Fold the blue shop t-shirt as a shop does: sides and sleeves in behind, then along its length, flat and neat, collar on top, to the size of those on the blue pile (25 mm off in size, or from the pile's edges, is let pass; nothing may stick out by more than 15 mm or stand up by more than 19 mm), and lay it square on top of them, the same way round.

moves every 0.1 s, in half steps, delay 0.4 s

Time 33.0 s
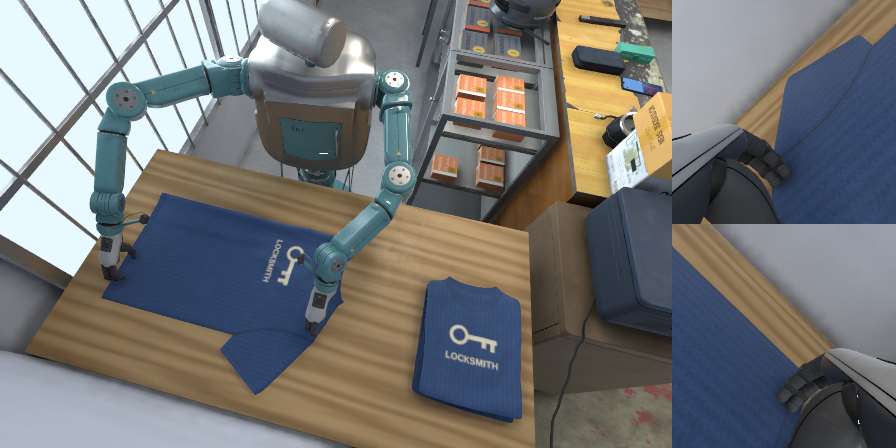C560 R349757355500600500476500403054t515512625i521581625m504581625e365673440 L495757318500600499524501597055t515488624i521418625m504418625e550694394

R499504502t500506500i500495500m500495500 L501504503t500495500i500505500m500505500
R501504504i500495500 L501504504t500495500m500505500
R502504507t500505500i500495500m500495500 L502504505t500495500i500505500m500505500
R502504507t500504500i500496500m500495500 L502506505i500505500m500505500
R500504506t500504500i500496500m500495500 L502506505t500496500i500505500m500505500
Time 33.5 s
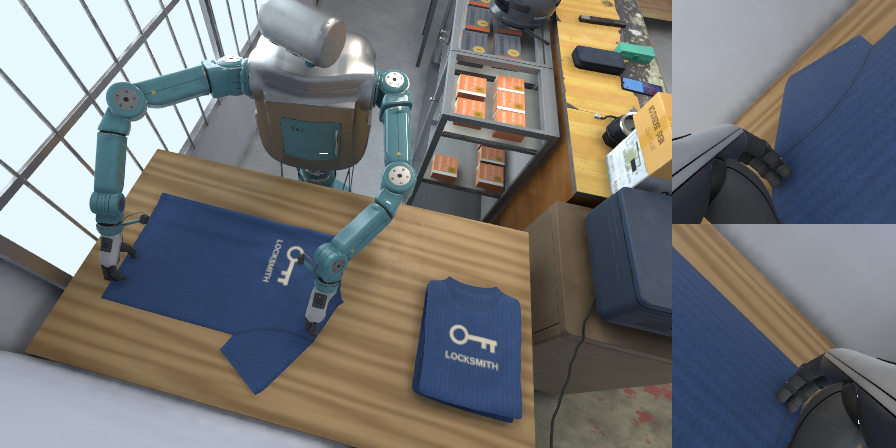C560 R349757355500600500476500403054t515512624i521581625m504581625e365673440 L495757318500600500524500597054t515488624i521419625m504419625e550694394

R500504506t500504500i500496500m500495500 L502504507t500496500i500505500m500505500
R500504506t500504500i500496500m500495500 L502504507t500495500i500505500m500505500
R500504506t500504500i500496500m500495500 L502506505t500495500i500505500m500505500
R500504506t500504500i500496500m500495500 L502506505t500495500i500505500m500505500e505494498
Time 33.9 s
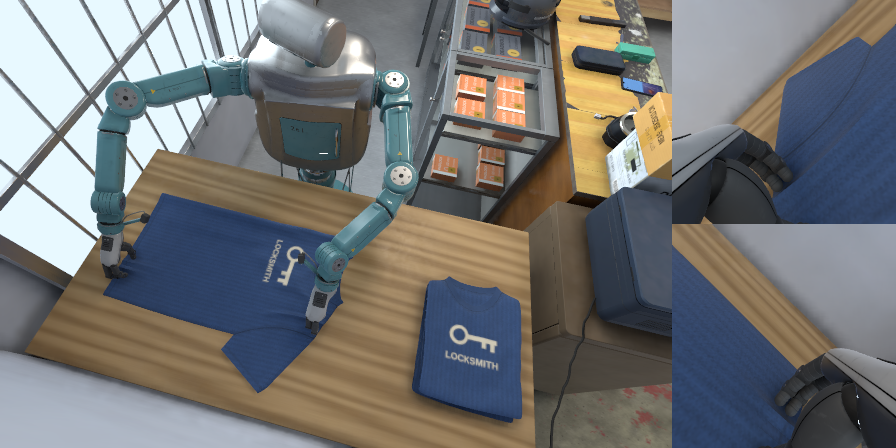C560 R349757356500600500476500403042t515518624i521575625m504574625e364672441 L495757319500600500524500597043t515483625i521425625m504425625e551694394

R502504507t500505500i500496500m500495500 L502506507t500495500i500505500m500505500
R500504506t500505500i500496500m500495500 L502506505t501495500i500505500m500505500
R500506506t500505500i500496500m500495500 L502506505t501494500i500505500m500505500
R500506506t500505500i500496500m500495500 L502506505t501494500i500506500m500505500
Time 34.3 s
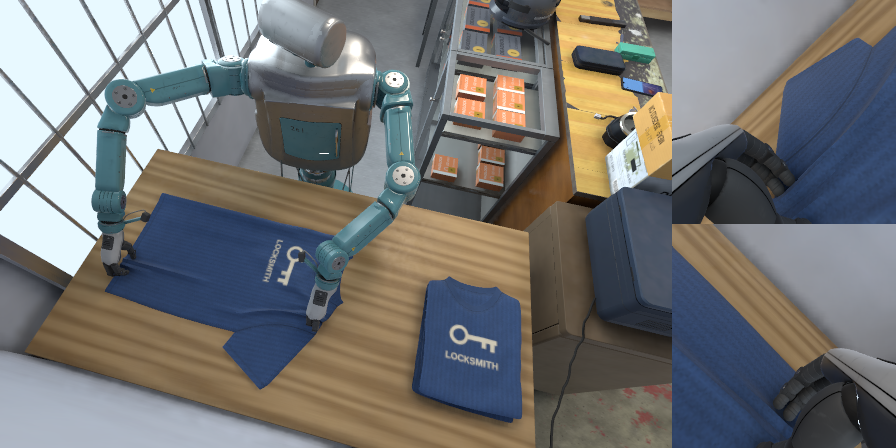C560 R349757357500600500476500403033t515522624i521570625m504568625e364671441 L495757320500600500524500597033t515479625i521430625m504431625e552694394

R500506506t500505500i500496500m500495500 L502506505t500494500i500506500m500505500
R500506506t500505500i500496500m500495500 L502506507t500494500i500506500m500505500
R500506506t500506500i500496500m500495500 L502506507t500494500i500506500m500505500
R500506506t500506500i500495500m500495500 L502506505t500493500i500507500m500506500
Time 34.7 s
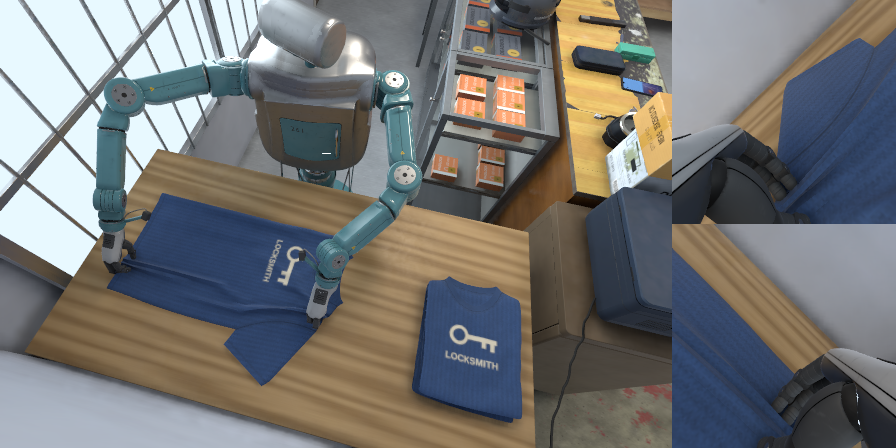C560 R349757358500600500476500403023t515526625i521566625m504563625e364671442 L495757321499600500524500597022t515474625i521436626m504437625e554693394

R499506508t500506500i500495500m500495500 L502506505t500493499i500507499m500506499
Rt500507500i500495500m500495500 Lt500492499i500508499m500506500
Rt500507500i500495500m500494500 Lt500492499i500508498m500506499
Rt500508499i500494500m500494499 Lt500497499i500503499m500506499
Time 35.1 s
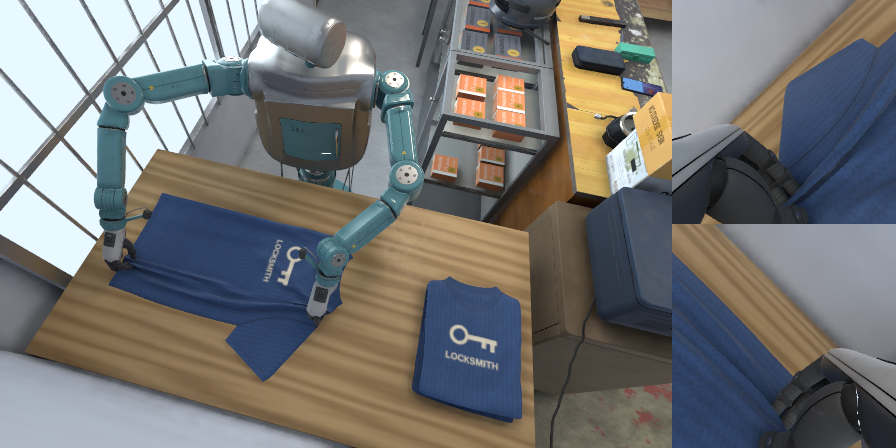C560 R350757359500600500476500403013t515531625i521561625m505557626e363670443 L495757322500600500524500597010t515468625i521442626m504443626e555693394

Rt500503499i500494500m500494499 Lt501488497i499509497m500505498
Ri500492498m500498498 Lt503473489i498518492m501509495
Rt501513496i499493497m500495497 Lt505460480i497527487m501514492
Rt502529489i498485493m500491495 Lt506456476i498530484m501515491
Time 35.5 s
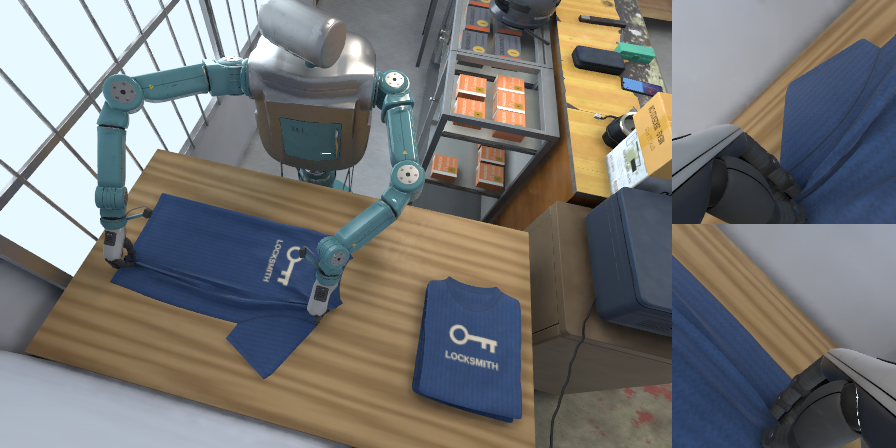C560 R350757360500600499476499403004t515535626i521556626m505552626e363670444 L496757323499600500524501597003t515465626i521447626m504447626e555692394

Rt505542480i497477488m501486492
Rt506545476i497473485m502484491 L502506501
hold
Li497530484
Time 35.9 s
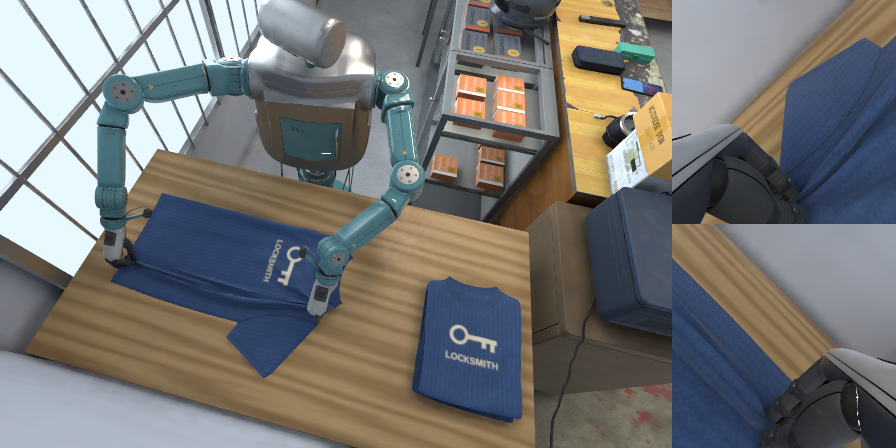C560 R350757360500600499476499403002t515534626i522552626m504551626e363670444 L496757323500600500524500597001t514464625i519448626m505449626e555692394

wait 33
R497504501 L502504501
R497500501 L502498501
R497492503 L502492501
R499482504 L503482503
R501472504 L502472505
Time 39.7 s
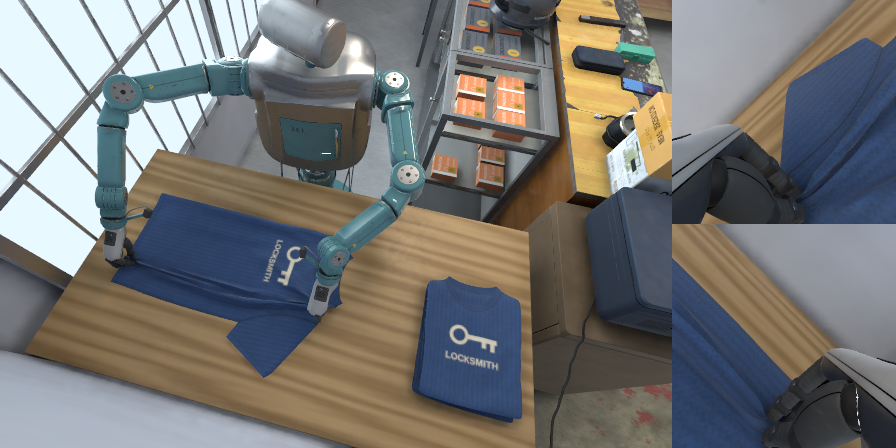C560 R350757360500600500476500403000t514536625i521552626m503551626e363670444 L496757323500600500524500597000t515464625i521448626m504449626e556692394

R500468506 L504468506
R498466510 L505464508
R500462513503500499500 L507460511503500499500
R503456516 L505456515
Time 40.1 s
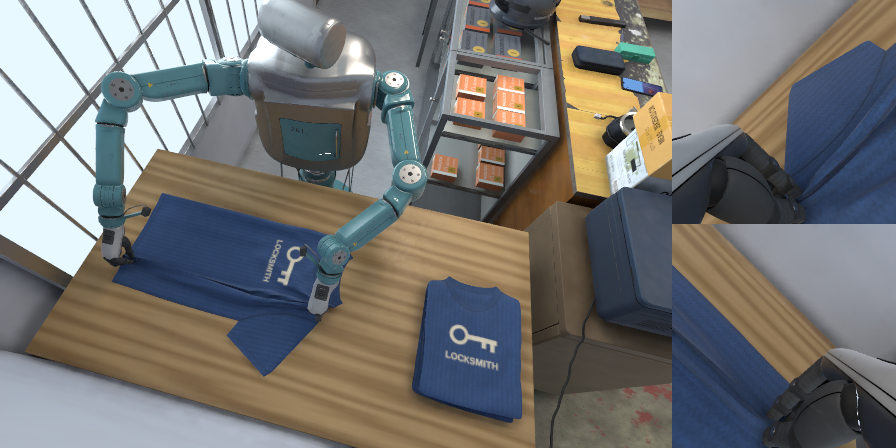C560 R350754361500600500476500403000t514536626i522552626m503551626e362669445 L496754323500600500524500597000t514464625i521448626m504449626e557691394

R505456521503500499500 L505458521503500499500m502515492
R505454527504500499500 L507456528503500499500e523468502
R507454532 L510454531504500499500t506456477
R510454538504500499500 L509452535504500499500t506456476
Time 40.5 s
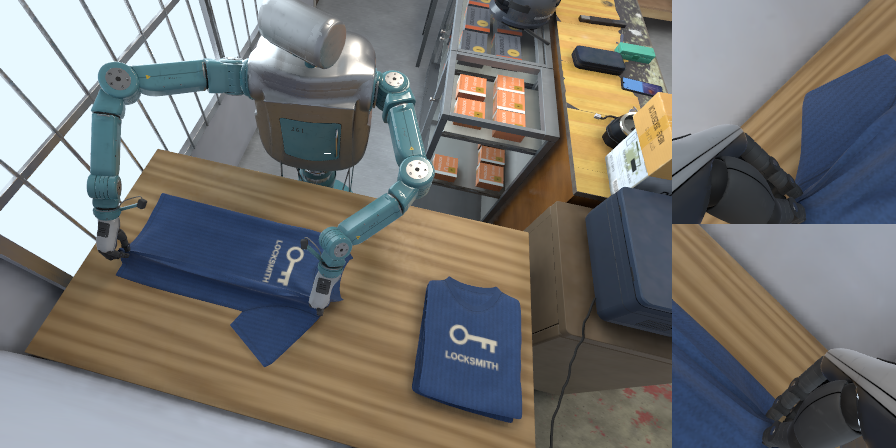C560 R350746363501600501476501403000t514536626i522552626m503551626e361665449 L497746325500600501524499597000t514464625i521448626m504450626e560688394

R511454540 L508454541504500499500t506455476
R512454543504498499500 L510454544m502515491
R511452545 L509452546504500499500
R511452546505500498500 L511452546505500498500
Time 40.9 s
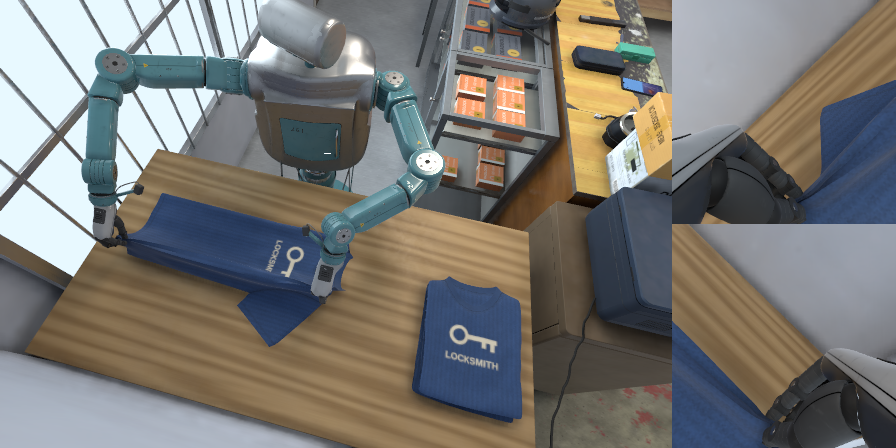C560 R351736369501600503476503403000t514536626i522552626m503551626e359662458 L499737332500600503524497597000t514464625i521449626m503450626e565681394

R510454548 L511454546505500498500
R512454549506500500500 L511454546505500498500e521466512
R513456547507500498500 L511456546507500498500
R511456546507500498500 L511456546
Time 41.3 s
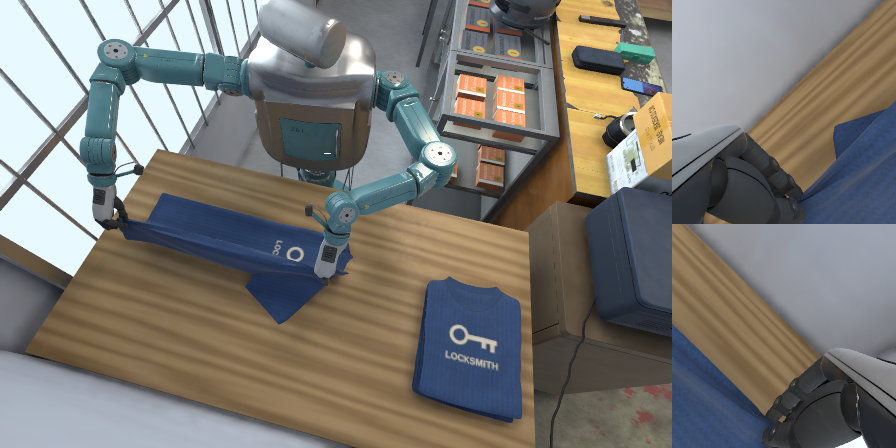C560 R354726379501600505476505403000t514536626i522552626m503551626e355664470 L501726341501600505524495597000t514464625i521449626m504450626e571676396

R511460546 L513460545504500499500
R510462548504500499500 L513462547505500498500
R509464550507500498500 L513464547505500498500
R510466548 L511466546505500498500
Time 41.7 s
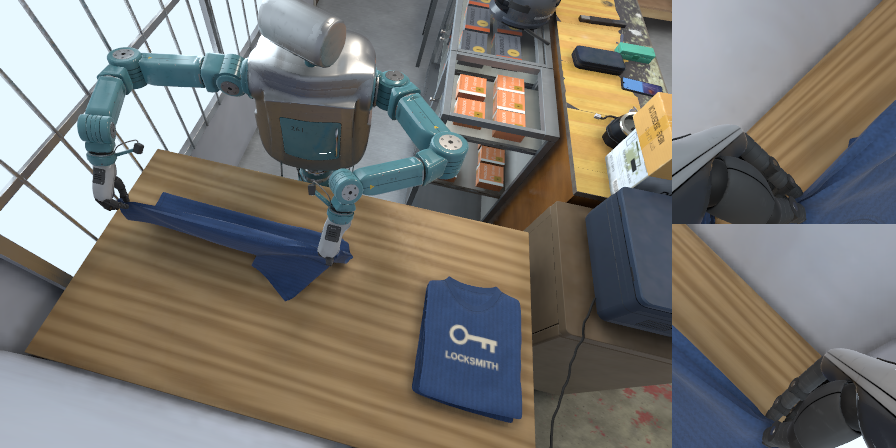C560 R356716389502600508476509403000t514536626i522552626m503551626e353676479 L503717352502600509524491597000t514464626i521449626m504450626e576670398

R511470546506500500500 L511470545504500499500
R509474546 L511474545504500499500
R510476544504500499500 L510476542504500499500e515482512
R508480541505500498500 L509478539504500499500e513482511
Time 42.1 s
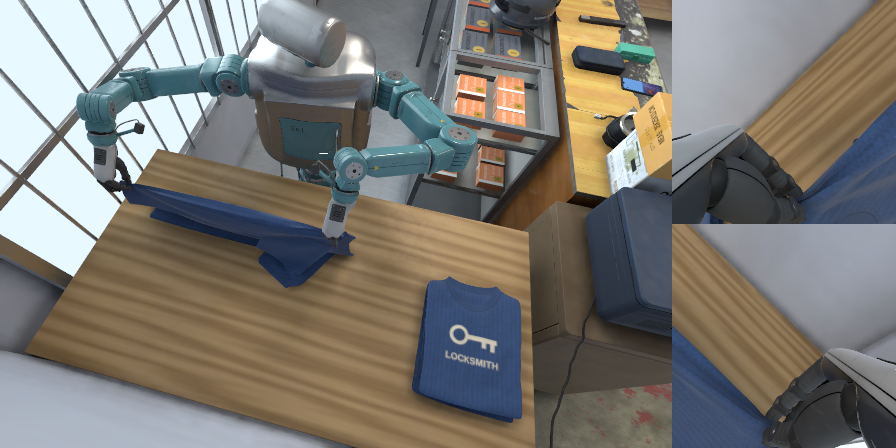C560 R359708399503599511476512404000t514536626i522552626m503550626e354691480 L506708362503599511524488596000t514464626i521449626m504450626e580666401

R508482537e501502509 L508480537504500499500e509484510
R507482532504500499500e500492513 L509482533504500499500
R508484531e500490513 L508486531503500499500
R506490524503500499500e499494508 L506490524503500499500
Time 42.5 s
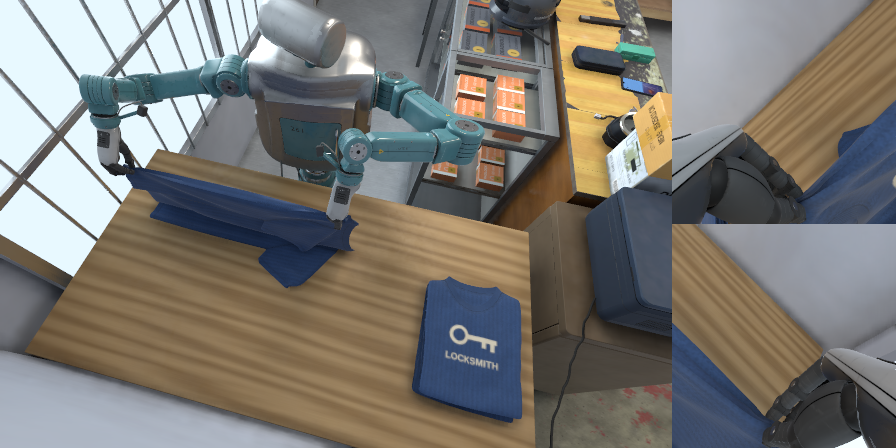C560 R361703409503599514476514404000t514536626i522552626m503550626e355696481 L508703371503599514523486596000t514464626i521449626m504450626e584662403

R504492518503500499500e499496508 L505490517503500499500
R502492511e499494508 L504494512
R502494507e499492508 L502496507
R501498504 L501498504
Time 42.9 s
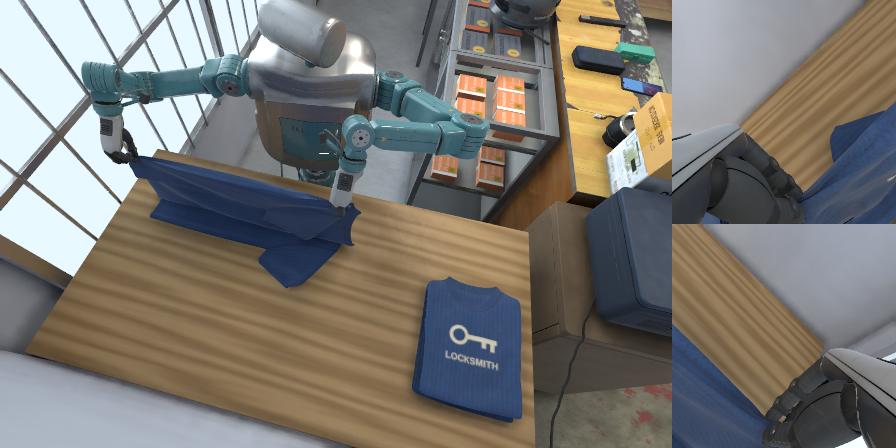C560 R363699416504599516476516404000t514536626i522552626m503550626e355696483 L510699378504599516523484596000t514464626i521449626m504450626e586659405

hold
hold
L500500500
hold
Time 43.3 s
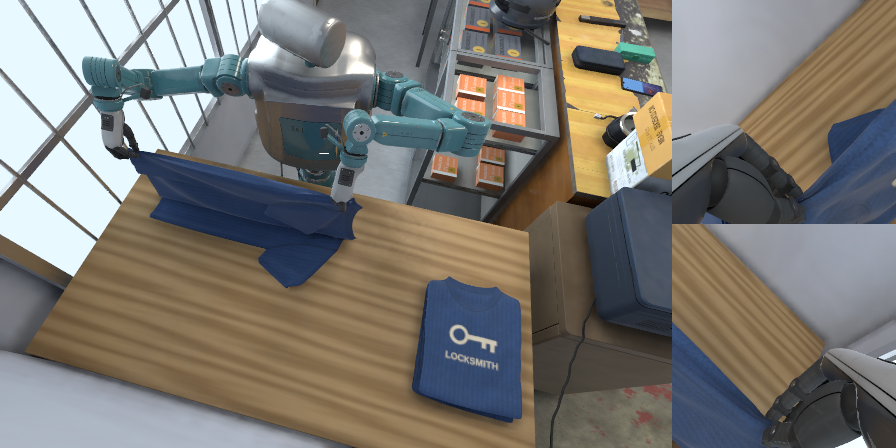C560 R363698418504599517476517404000t514536626i522552626m503550626e355695485 L511698381504599517523483596000t514464626i521449626m504450626e587658406

hold
hold
hold
hold
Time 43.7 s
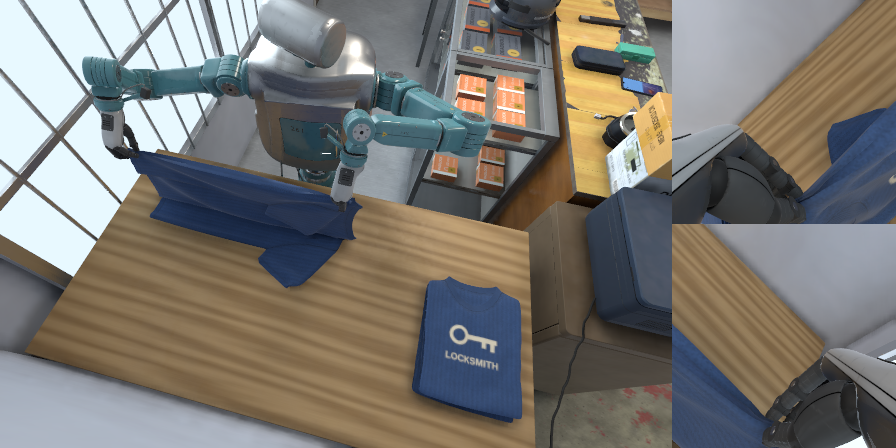C560 R363698418504599517476517404000t514536626i522552626m503550626e355695485 L511698381504599517523483596000t514464626i521449626m504450626e587658406

hold
hold
hold
hold
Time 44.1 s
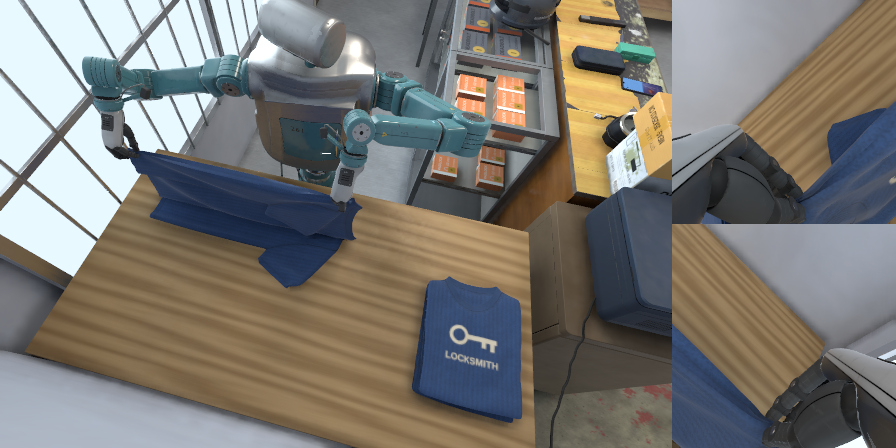C560 R363698418504599517476517404000t514536626i522552626m503550626e355695485 L511698381504599517523483596000t514464626i521449626m504450626e587658406

hold
hold
R500502500 L500502500
R501504498 L501504498
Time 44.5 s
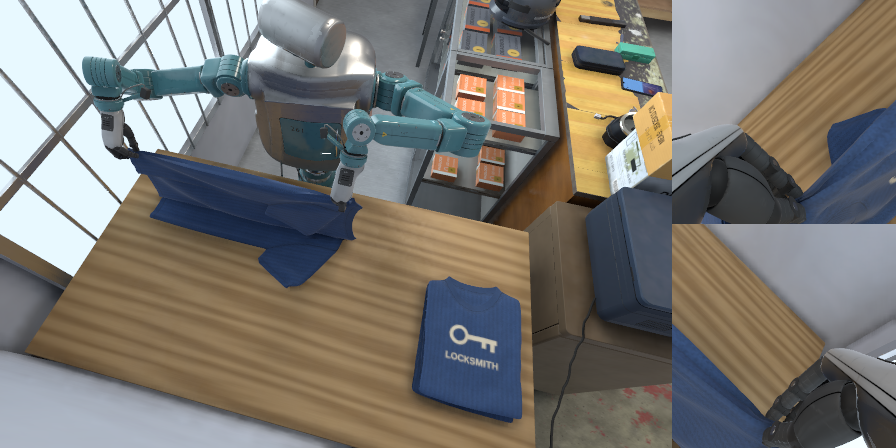C560 R363698418504599517476517404000t514536626i522552626m503550626e355695485 L511698381504599517523483596000t514464626i521449626m504450626e587658406

R499506496 L499506496
R498510495 L499508496
R498514495 L498512495
R498516493 L498516493
R497516490 L498518489
R496518488 L498520487
